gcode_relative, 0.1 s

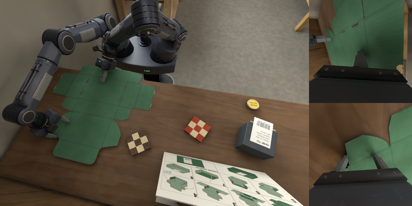R 653 -257 857, -10 0 -100, -94 34 9, 77. L 343 -155 856, 67 -25 -70, -66 25 -71, 0. Base. Camera 776 260 1548, -44 -12 -89, -20 98 -4

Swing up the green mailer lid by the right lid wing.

T1 G91 G1 X-0.4 Y-0.1 Z1.3 A0.0 B0.0 C0.0 S76.0
